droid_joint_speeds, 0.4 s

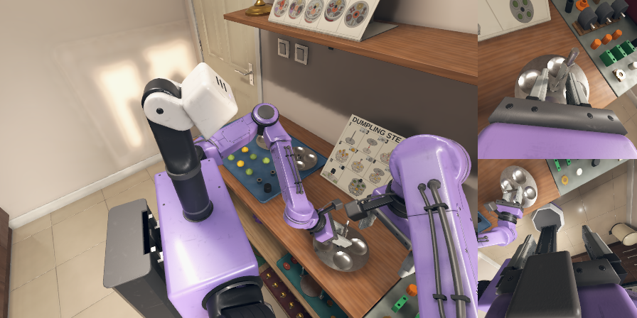R joints 152 53 67 112 0 -131 103, 370 -209 398, 0 0 -100, 0 -100 0, 94. L joints 101 21 63 123 11 78 80, 465 -35 99, 69 -27 -67, -36 -93 0, 36. Torso joints 766. Base. Camera 67 -373 863, 18 73 -66, 94 -32 -10

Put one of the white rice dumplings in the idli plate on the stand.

[0.00, 0.00, 0.00, 0.00, 0.00, 0.00, 0.00, 0.00, 0.42, 0.20, 0.41, 0.10, 0.71, 0.07, -0.43, 0.61, 0.000, 0.000, 0.000, 0.000]
